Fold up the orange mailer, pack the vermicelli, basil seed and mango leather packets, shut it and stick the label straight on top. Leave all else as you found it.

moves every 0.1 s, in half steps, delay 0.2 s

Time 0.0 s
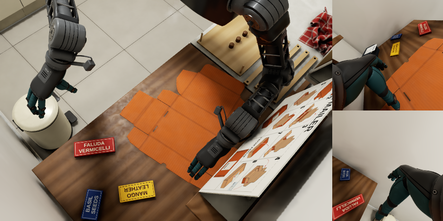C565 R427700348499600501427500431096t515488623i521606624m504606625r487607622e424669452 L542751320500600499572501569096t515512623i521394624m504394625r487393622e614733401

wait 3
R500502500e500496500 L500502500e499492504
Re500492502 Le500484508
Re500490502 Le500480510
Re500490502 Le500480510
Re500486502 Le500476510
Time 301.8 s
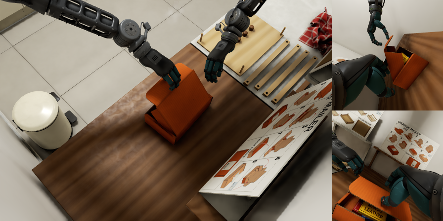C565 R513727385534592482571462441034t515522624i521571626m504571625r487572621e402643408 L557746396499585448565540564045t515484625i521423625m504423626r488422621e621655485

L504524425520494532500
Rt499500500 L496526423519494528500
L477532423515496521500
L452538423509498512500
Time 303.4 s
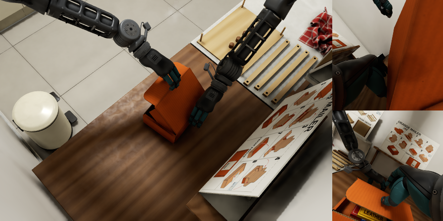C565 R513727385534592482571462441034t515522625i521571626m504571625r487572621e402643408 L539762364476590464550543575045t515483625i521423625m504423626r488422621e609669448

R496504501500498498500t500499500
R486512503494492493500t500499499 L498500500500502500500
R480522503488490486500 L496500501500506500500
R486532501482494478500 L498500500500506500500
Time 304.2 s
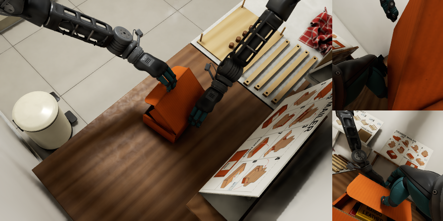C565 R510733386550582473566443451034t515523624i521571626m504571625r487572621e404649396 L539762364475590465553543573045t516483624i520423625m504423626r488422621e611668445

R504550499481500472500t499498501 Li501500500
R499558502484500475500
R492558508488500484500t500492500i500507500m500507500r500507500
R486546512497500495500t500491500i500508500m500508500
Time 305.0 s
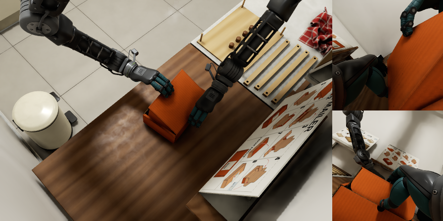C565 R508749387567564461551423462054t515512624i521581625m504581625r487580622e418662397 L539762364474590465553543573045t516483625i521423625m504423626r488422621e611668445

R486522512512500516500t500502500m500501500
R490526509514500517500i500498500m500498500
R491528506514500517500i500497500m500497500r500498500
R493526506513500519500i500496500m500496500 Li499500500
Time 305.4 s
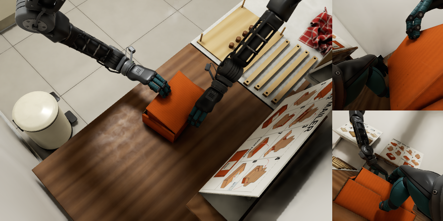C565 R505754390559573466559432456060t515511624i521585625m504586625r488585622e416661398 L539762364474590465553543573045t516483625i522423625m504423626r488422621e611668445

R493522506512500516500i500496500m500495500r500497500
R495514503i500496500m500494500
R498506500503500503500m500494500
Ri500499500m500494499
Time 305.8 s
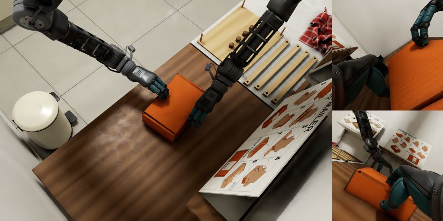C565 R503759391551582473566443451057t515512624i521582625m504585625r488583622e415660398 L539762364474590465553543573045t516483625i521423625m504423626r488422621e611668445

Ri500501500m500494499
hold
Rm500494499
R498492500t500510500i500490500m500499500r499491500 L500494502500498500500t499495500i500505500m500506500r500505500
R492474502t500512500i500488500r499488500 L502476508500492500500
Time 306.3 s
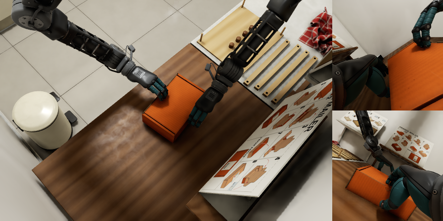C565 R503759391550583474567444451055t515512624i521581625m504583625r488582622e415660399 L539762364474590465553543573045t516483625i521423625m504423626r488422621e611668445

R486456503t500511500i500488500m500502500r500488500e467472492 L501460514502486500500t500495500i500505500m500506500r500505500
R484448502500502500500t500503500m500502500r500495500e463466491 L502454516502486500500t500495500i500505500m500506500r500505500
R485456481498506500500t500502500r500497500 L509450529502492500500t500496500i500505500m500506500r500505500
R488472449498510500500t500502500 L520448547505502497500t500495500i500505500m500506500r500504500
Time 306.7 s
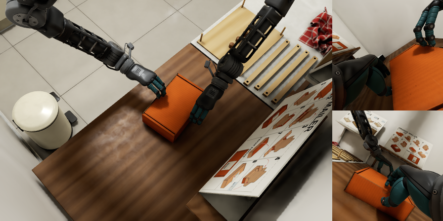C565 R501752392549583474567445450037t515523624i521568626m504582625r487569622e409655397 L539755367477591464548542577033t515477625i521429625m504430626r488428621e606670461

R490484426498512500500t500503500 L528446565507508494500t500495500i500505500m500506500r500504500e468482615
R491490405498516500500i500498499m500498500r500501500 L533442574508510492500t500495500i500505500m500506500r500504500e495468598
R490492393498518500500t500499500i500500499m500499500r501500500 L531446567509510494500t500495500i500505500m500506500r500504500
R489494387498518500500t500501500i500501500m500488500r500499500 L516468541t500495500i500505500m500506500r500504500
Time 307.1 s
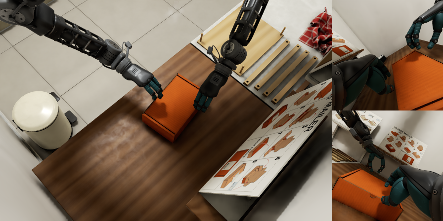C565 R498748381547583470564445446035t515525624i521567625m504583625r487568622e406651394 L544745377479592468551538577021t515472625i521435625m504437626r488433621e600668485

R487494388498518500500m500488500r500499500 L503488512502502500500t500495500i500505500m500506500r500504500
R489494385496518501500m500488500 Lt500495500i500506500m499506499r500504500
R489494389498518500500t501506499i500496500m500502500 Lt500494500i500506500m500506499r500504500
R489494389499520502500t500499500i500499500m500503500e507506478 Lt500494500i500506500r500504500
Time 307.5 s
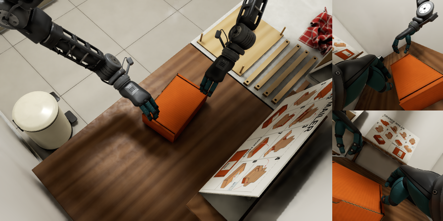C565 R496747357542583463556444439029t515526624i521568625m504572625r487568622e405651390 L547740384480594472555534576009t515466625i521441626m504444626r488438621e601665490

R489494387499520502500t500503500i500498500m500498500e509510479 Lt500494500i500506500r500504500
R489494387499518502500t501508498i500496499m500493499e512512483 Li500503499m499500500r500506500
R489496389498518500500t500498500i500501500m500499500e515516484 Lt500493497i500505498m500502499r500507500
R490494391498518500500m500498500e519518483 Lt501487495i500509496m500504498r500505500
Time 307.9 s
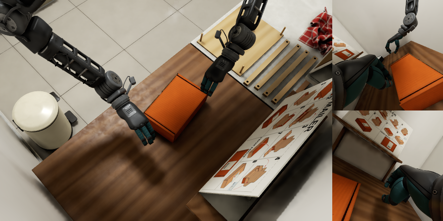C565 R493745331535583456548444432022t515530624i521565625m504569625r487568622e407653386 L547740384480594472555534576000t515460625i521447626m504449625r488444621e601665490

R489494389497520503500e522520482 Lt501490496i500505498m500503499
R489494387497520503500e526522481 Lt501495498i500501499m500500501
R489494389499518502500i500501500 Lt501496499i500499500m500499501
R489494389498518500500 Lt501496499
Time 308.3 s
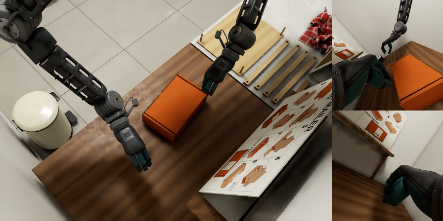C565 R491744308528582451539443427026t515526624i521567625m504567625r487568622e411657382 L547740384480594472555534576000t514460624i521451625m504451625r488449621e601665490

R489494389498518500500
R491496389499518502500
R492494401499516502500 Lt501496499
R495496444500510500500
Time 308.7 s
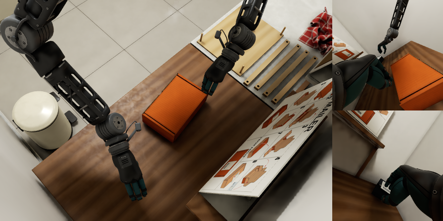C565 R489743287522582447531443424026t515526624i521567625m504567625r487568622e419662377 L547740384480594472555534576000t514460625i521451625m504450625r488449621e601665490

R498500482500504500500
R499502502
hold
R500498500 L502500500
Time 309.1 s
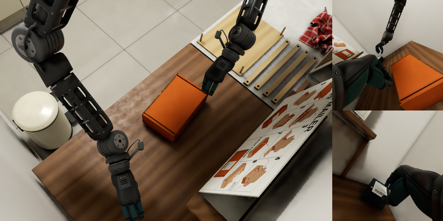C565 R487743277518582446526443422026t515526624i521567625m504567625r487568622e422664374 L546740384480594472555534576000t514461625i521451625m504450625r488449621e601665490

Re494502499 Li501499500e499504504
R500498500e490510500 L500498500e496514509
Re484518504 Lt500497499i500498500e493522514
Re483522506 Li500498500e492528516
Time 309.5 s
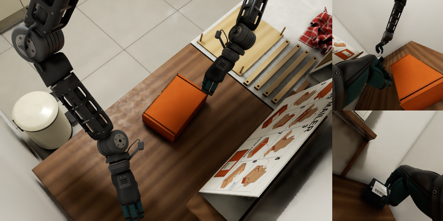C565 R488743277518582446526443423026t515526624i521567625m504567625r487568622e421665374 L547740384480594472555534576000t514461625i521451625m504450625r488449621e601666491

Re481524505 Le492530516
Re480522503 L500500500t500496499e494530516
R498500500e482520502 Le495528514
Re486518501 L500502500e496524509
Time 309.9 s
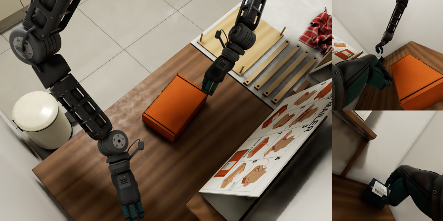C565 R487743277518582446526443422026t515526624i521567625m504567625r487568622e417669375 L547740384480594472555534576000t514461625i521451625m504450625r488449621e599672494

R500502500 Le498518507
hold
hold
hold
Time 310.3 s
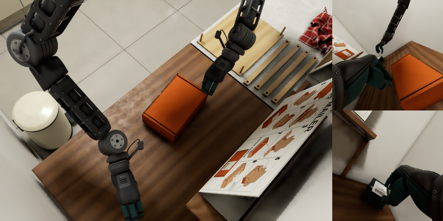C565 R487743277518582446526443422026t515526624i521567625m504567625r487568622e415672376 L547740384480594472555534576000t514460625i521451625m504450625r488449621e599676496

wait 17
Lt501497499
hold
hold
Lt500496499
hold
hold
hold
Lt501497499
hold
hold
Lt501496499
Li500499500
hold
hold
hold
hold
hold
hold
Lt500497499
hold
Li500498500
Rt500501500i500499500m500499500r500499500
R499512496489502497500t500503500i500498500e511508495 Lt501496499
R498526492475502492500t500501500i500499500e527520491
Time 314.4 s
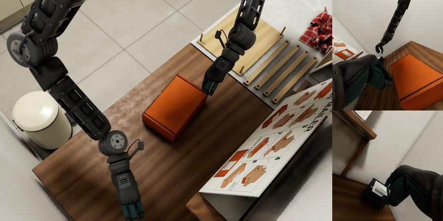C565 R487743277518582446526443423026t515526624i521567625m504567625r487568622e415672376 L547740384480594472555534576000t514461625i521451625m504450625r488449621e599675496

R502538491466500488500t500502500i500499500e541528484 Li501499500
R504540491464500488500t500499500e553530473
R505540488462500489500
R505538486464500488500 Li500498500
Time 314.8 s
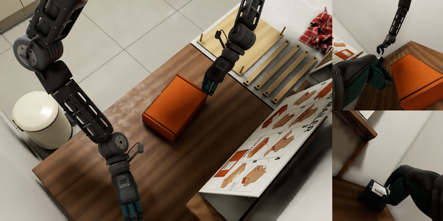C565 R487748275522570432522428434023t515528624i521566625m504566625r488567622e423677372 L547740384480594472555534576000t514460625i522451625m504450625r488449621e599675496

R510530481473498490500i500501500 Li500498500
R513518470484498494500
R513508460
R514506455
